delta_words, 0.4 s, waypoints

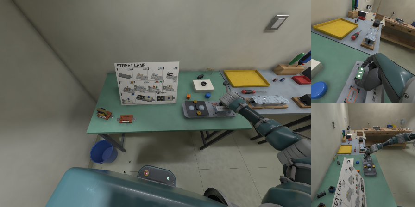R 495 614 425, 1 93 38, 100 -2 2, 24, tips 19 19 124, 20 72 126, 6 45 63, -10 43 56, -22 42 51. Base. Camera 1511, 0 82 57, 100 0 0

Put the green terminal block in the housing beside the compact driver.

R down 2 tipnear 1 open 7t498494499i496507499m500500502r500499502l500499501 B500500500
